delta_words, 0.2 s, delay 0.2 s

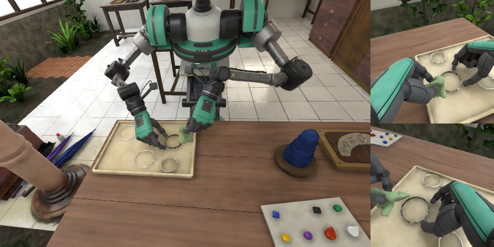R -127 494 414, 50 87 -1, -1 0 -100, 28, tips 16 17 124, 16 76 125, 6 44 67, -10 41 60, -22 40 55. L -31 457 434, -50 86 5, 10 0 99, 0, tips 17 -43 123, 16 -59 124, 7 -45 62, -10 -43 56, -22 -42 51. Base. Camera 515, -6 70 71, 100 9 0

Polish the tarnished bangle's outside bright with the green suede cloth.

R right 15 up 17 away 2 tipaway 0 close 25t499514498i501486498m500500504r500500503l501500502 L right 0t500493498i501507498m500500500r499500500l500500500 B500500500
